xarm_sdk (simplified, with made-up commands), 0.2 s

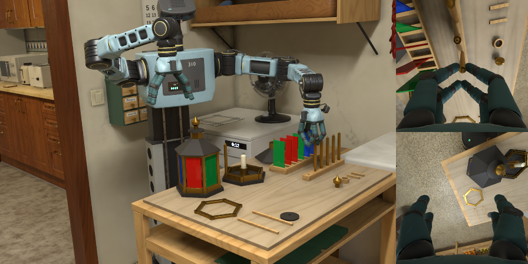R 524 -218 374, 0 0 -100, 0 100 0, 112, tips 19 -66 131, 19 66 131, -19 66 131, -19 -66 131. L 577 307 150, 0 0 -100, 99 16 0, 6, tips 19 12 130, 19 -11 130, -19 -7 130, -19 4 130. Base. Camera 1912 -742 616, -89 39 -24, 42 91 -6
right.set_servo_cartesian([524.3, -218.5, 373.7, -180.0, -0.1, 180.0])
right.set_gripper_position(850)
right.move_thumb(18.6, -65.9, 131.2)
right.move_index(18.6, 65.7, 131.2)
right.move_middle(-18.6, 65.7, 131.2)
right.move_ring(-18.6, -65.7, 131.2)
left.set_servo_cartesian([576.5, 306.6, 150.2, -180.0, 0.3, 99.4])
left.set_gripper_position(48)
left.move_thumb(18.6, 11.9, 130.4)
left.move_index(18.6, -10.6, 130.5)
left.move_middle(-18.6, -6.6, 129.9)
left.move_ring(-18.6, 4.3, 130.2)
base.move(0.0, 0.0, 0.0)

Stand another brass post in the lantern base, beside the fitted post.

right.set_servo_cartesian([524.1, -218.7, 373.8, -180.0, -0.2, 180.0])
left.set_servo_cartesian([571.0, 300.3, 216.7, -180.2, -0.2, 97.1])
left.set_gripper_position(0)
left.move_thumb(18.6, 2.2, 126.5)
left.move_index(18.6, 3.9, 123.8)
left.move_middle(-18.6, 7.1, 122.9)
left.move_ring(-18.6, -9.3, 123.1)
base.move(-0.1, 0.0, 0.0)
